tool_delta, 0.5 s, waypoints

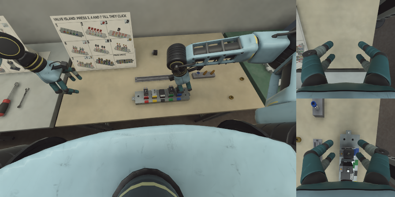R 191 458 279, 42 91 6, 14 0 -99, 56, tips 19 -37 131, 19 36 131, -19 36 131, -19 -36 131. L -350 404 245, 22 98 2, 7 0 -100, 58, tips 19 37 131, 19 -37 131, -19 -36 131, -19 37 131. Base. Camera 570, 0 92 40, 100 0 0

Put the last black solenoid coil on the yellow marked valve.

R496439460542500412499t500501500i500500500m500499500r500500500 L500500500500500500501t500500500i500500500m500500500r500500500 B500500500
